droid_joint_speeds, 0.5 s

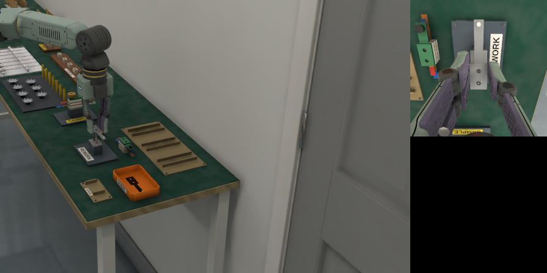R joints -49 111 79 113 66 91 -152, 644 -91 98, 0 0 -100, -100 8 0, 21. Torso joints 564. Camera -10 -1458 867, 53 71 -47, 82 -58 6

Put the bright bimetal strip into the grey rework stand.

[0.00, -0.01, 0.02, 0.01, 0.02, -0.02, 0.00, 0.89, 0.000]
